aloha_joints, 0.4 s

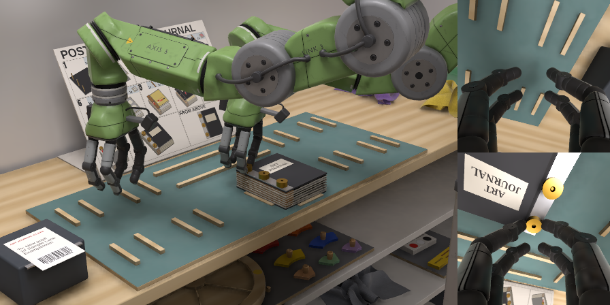R joints -34 3 23 77 138 119 60, 460 51 68, 12 5 -99, -41 91 -1, 17, tips 19 -16 147, 18 17 148, -18 13 147, -18 -13 147. L joints 18 -16 71 43 42 -121 -48, 481 329 110, 0 0 -100, -32 95 0, 32, tips 18 24 147, 18 -24 146, -18 -24 147, -18 24 146. Torso joints 776. Base. Camera -496 939 626, 69 -62 -38, -67 -74 -2
[0.319, -0.276, 1.235, 0.759, 0.730, -2.119, -0.833, 0.26, 0.018, 0.024, 0.147, 0.018, -0.024, 0.146, -0.018, -0.024, 0.147, -0.018, 0.024, 0.146, -0.595, 0.057, 0.407, 1.348, 2.408, 2.078, 1.039, 0.14, 0.019, -0.016, 0.147, 0.018, 0.017, 0.148, -0.018, 0.013, 0.147, -0.018, -0.013, 0.147, 0.776, 0.000, 0.000, 0.000]

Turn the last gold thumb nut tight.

[0.319, -0.273, 1.233, 0.756, 0.730, -2.119, -0.833, 0.26, 0.018, 0.023, 0.147, 0.018, -0.025, 0.147, -0.018, -0.023, 0.147, -0.018, 0.023, 0.146, -0.595, 0.059, 0.395, 1.343, 2.422, 2.059, 1.050, 0.00, 0.019, 0.009, 0.134, 0.018, -0.018, 0.128, -0.018, -0.017, 0.129, -0.018, 0.017, 0.130, 0.776, 0.000, 0.000, 0.000]
